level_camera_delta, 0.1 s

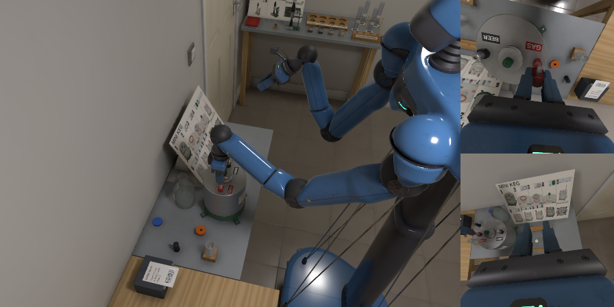R 148 893 1225, -70 71 12, 18 1 98, 24. L -12 1082 889, 0 100 0, -23 0 -97, 22. Base. Camera 1355, 2 73 68, 100 -2 0

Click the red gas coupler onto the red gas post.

L501505500500500500478 B500500500
